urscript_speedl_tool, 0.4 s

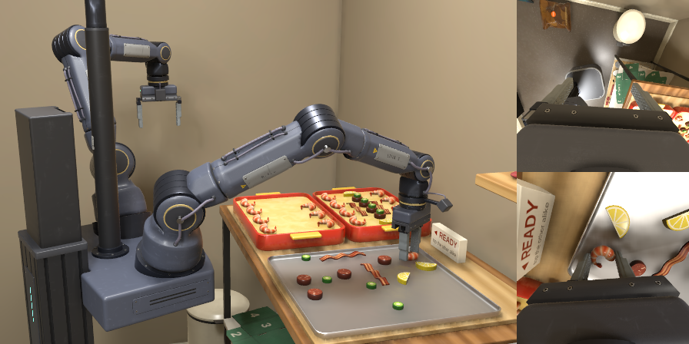R 377 569 1389, 0 100 0, -67 0 -75, 45. L -318 336 1909, 0 100 0, 95 0 31, 110. Base. Camera 601, 0 25 97, 100 0 0

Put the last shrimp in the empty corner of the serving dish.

speedl(in_tool([-0.038, -0.008, -0.087, -0.01, 0.00, -0.11]), a=5) # right
rq_move(154) # right
speedl(in_tool([0.000, 0.000, 0.000, 0.00, 0.00, 0.00]), a=5) # left
rq_move(0) # left
set_base([0.000, 0.000, 0.000])
